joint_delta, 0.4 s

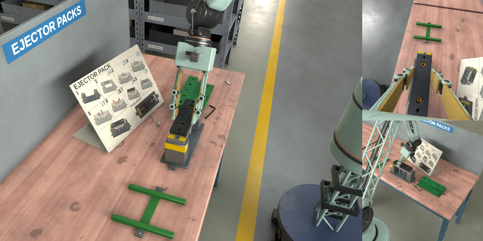R joints 78 44 107 -131 -34 61, 331 -739 147, 43 0 -90, -1 -100 0, 56. Torso joints 234. Camera 1184 -546 821, -76 -18 -63, -28 96 6

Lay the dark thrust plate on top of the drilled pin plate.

R500500502502505498491
